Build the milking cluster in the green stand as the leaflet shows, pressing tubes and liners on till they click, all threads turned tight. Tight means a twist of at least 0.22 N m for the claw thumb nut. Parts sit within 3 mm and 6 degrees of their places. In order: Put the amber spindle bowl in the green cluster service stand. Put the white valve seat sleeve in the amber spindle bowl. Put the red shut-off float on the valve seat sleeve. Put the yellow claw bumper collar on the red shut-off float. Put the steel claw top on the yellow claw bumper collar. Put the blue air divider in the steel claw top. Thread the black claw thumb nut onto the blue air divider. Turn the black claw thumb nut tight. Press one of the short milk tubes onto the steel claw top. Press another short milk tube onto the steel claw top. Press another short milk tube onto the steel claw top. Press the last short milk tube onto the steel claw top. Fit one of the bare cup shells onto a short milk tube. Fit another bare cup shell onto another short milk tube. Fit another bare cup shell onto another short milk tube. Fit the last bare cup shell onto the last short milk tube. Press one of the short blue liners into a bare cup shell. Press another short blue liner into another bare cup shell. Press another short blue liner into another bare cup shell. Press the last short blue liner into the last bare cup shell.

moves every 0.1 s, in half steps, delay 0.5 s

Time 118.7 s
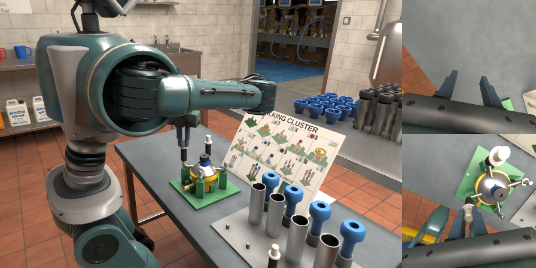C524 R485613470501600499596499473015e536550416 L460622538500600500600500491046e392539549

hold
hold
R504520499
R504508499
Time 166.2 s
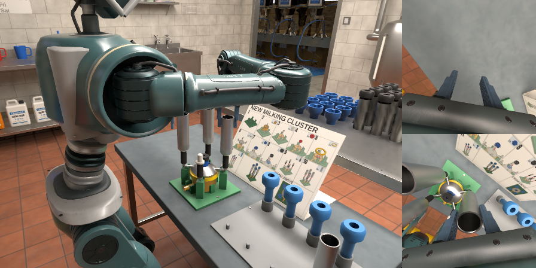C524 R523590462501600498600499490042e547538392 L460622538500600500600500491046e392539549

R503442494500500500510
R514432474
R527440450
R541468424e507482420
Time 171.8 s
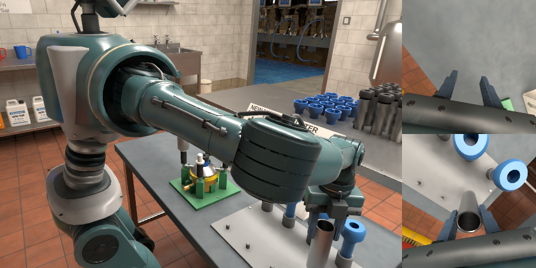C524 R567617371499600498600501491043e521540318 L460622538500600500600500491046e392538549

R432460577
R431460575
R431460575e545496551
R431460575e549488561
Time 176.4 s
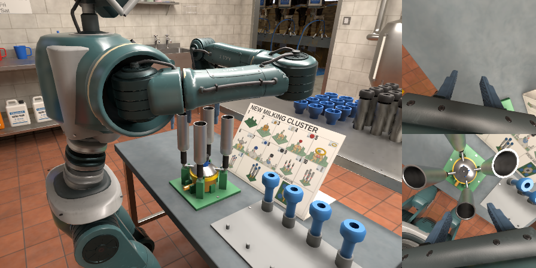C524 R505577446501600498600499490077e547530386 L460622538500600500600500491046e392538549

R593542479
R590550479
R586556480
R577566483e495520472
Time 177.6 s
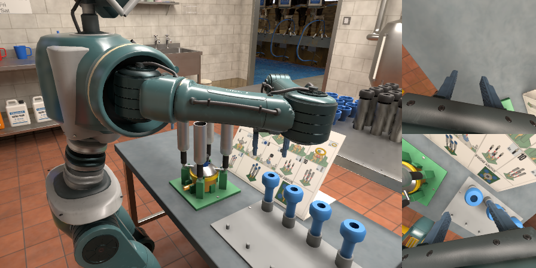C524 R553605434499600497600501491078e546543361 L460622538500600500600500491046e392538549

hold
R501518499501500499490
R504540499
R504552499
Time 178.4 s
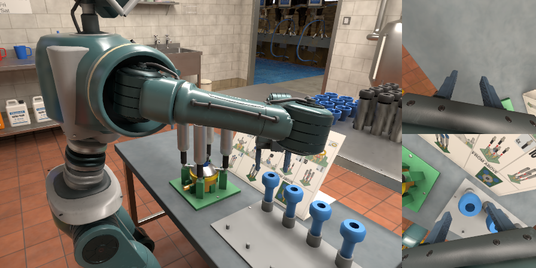C524 R555617434500600498600500491070e546548362 L460622538500600500600500491046e392538549

hold
hold
hold
hold
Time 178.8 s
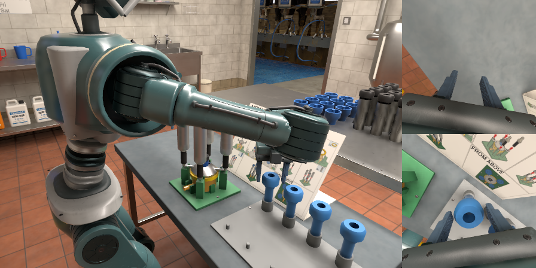C524 R556627434500600498600500491059e545553363 L460622538500600500600500491046e392538549

hold
hold
R500500500
R500482500
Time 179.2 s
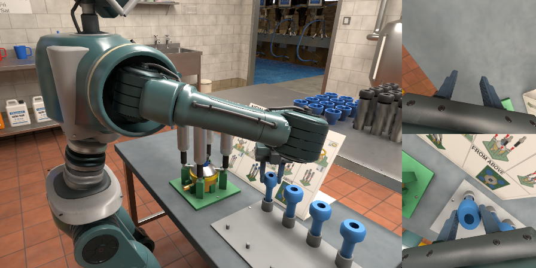C524 R556627434500600498600500491042e545553363 L460622538500600500600500491046e392538549

R500462500
R500448500
R500440500
R501424499e504462496
R500406500
R499394501
R497390503
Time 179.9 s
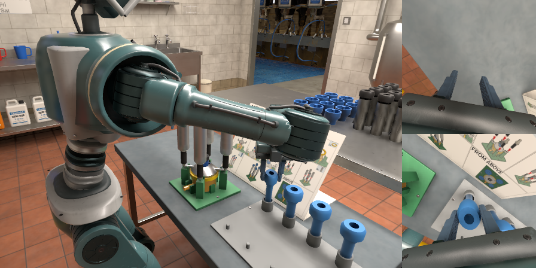C524 R556622434500600498600500491042e545551362 L460622538500600500600500491046e392538549

R496390507
R488392511
R482394519
R474396527
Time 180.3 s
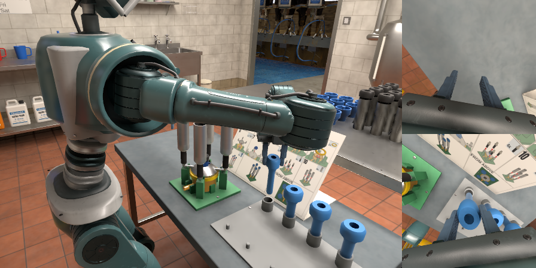C524 R556605434500600498600500491042e546542361 L460622538500600500600500491046e392538549

R463402537
R455412545e498440551
R447424555e492428559
R440432564e486428565
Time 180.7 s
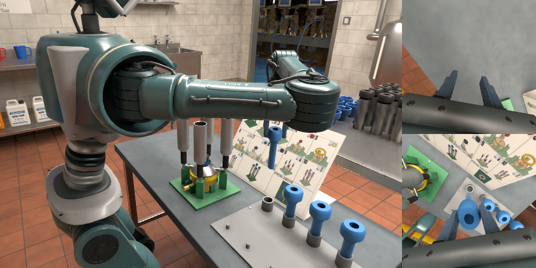C524 R554582436500600498600500490042e547534363 L460622538500600500600500491046e392538549

R434444570e482438572
R431456573e480452576
R427464574e477464581
R424472577e474474584
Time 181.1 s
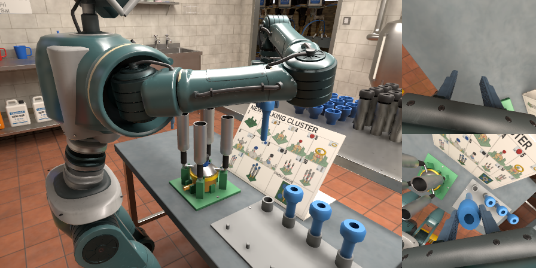C524 R548564443500600498600499490042e547526371 L460622538500600500600500491046e392538549

R424478579e467476585
R424484579
R425494578
R428504573
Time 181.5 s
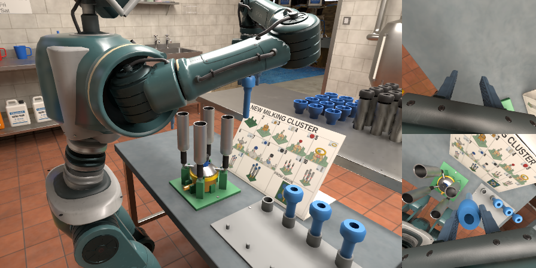C524 R533551459501600498600499490042e542511390 L460622538500600500600500491046e392538549

R449520553
R471530530
R491524511
hold
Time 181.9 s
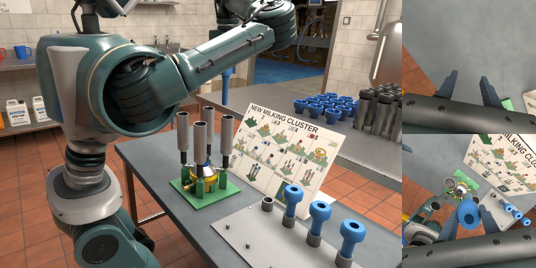C524 R519547474501600498600499490042e537507404 L460622538499600500600500491046e392538549

hold
hold
R501510499
R504522499499500501500
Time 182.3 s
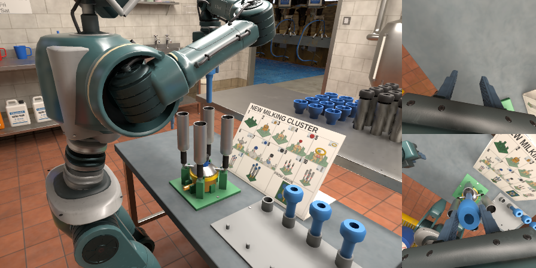C524 R507551486501600498600499490042e530508417 L460622538500600500600500491046e392538549

R503528500
R501528501
R500540500
R500556500
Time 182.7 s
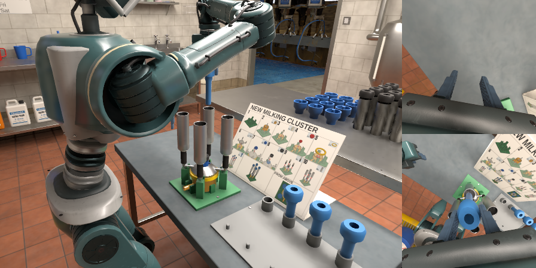C524 R507552486501600498600499490042e531508416 L460622538500600500600500491046e392538549

R500568500
R500570500
R499568499
R499564499500500500490
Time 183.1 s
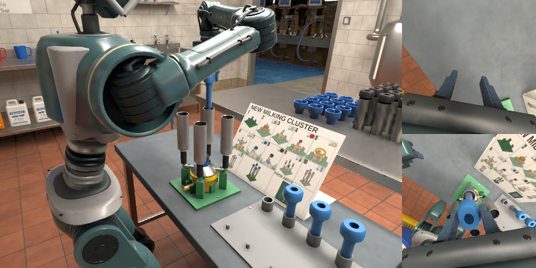C524 R508559486501600498600499490042e532512416 L460622538500600500600500491046e392538549

R500548500500500500490
R500532500500500500490
R499522501501500501490
R500520500500500500490
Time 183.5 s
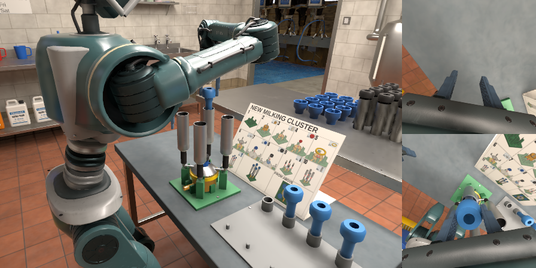C524 R508571485501600498600499490047e534517417 L460622538500600500600500491046e392538549

R499526499500500500490
R499532499500500500490
R500532497499500501500
R499530496
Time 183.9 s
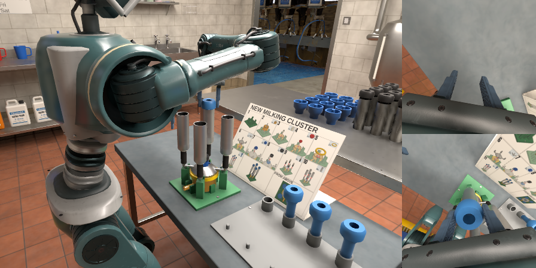C524 R507581485500600498600499490052e535522417 L460622538500600500600500491046e392538549

R499518496
R499506496
R500494497
R499484499
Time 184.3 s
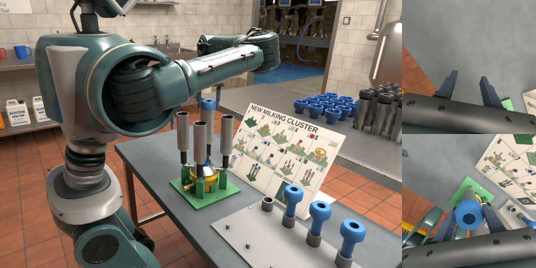C524 R508581486501600500600499490054e536523417 L460622538500600500600500491046e392538549

hold
R499488499
hold
hold
hold
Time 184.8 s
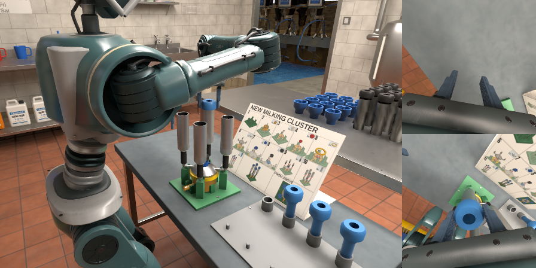C524 R508581485501600499600499490054e536522417 L460622538499600500600501491046e392539549

R500506500
R500512500
R499512499
R499506499500500500513
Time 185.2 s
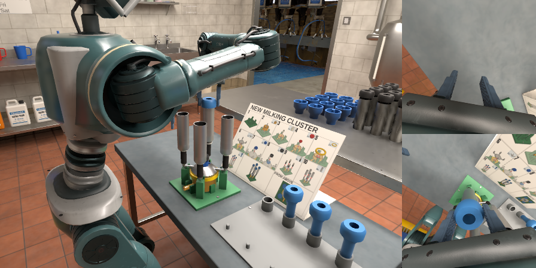C524 R508579485501600499600499490054e535522417 L460622538500600500600500491046e392538549

hold
R500500500
R500500500499500501500 L500500500
R500494500499500501510
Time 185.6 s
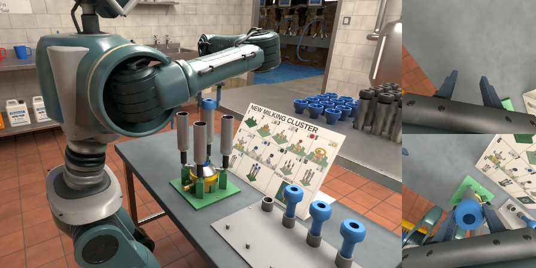C524 R508581485501600498600499490054e536522417 L460622538500600500600500491046e392538549

R500470500
R502442496
R511436471
R525450439
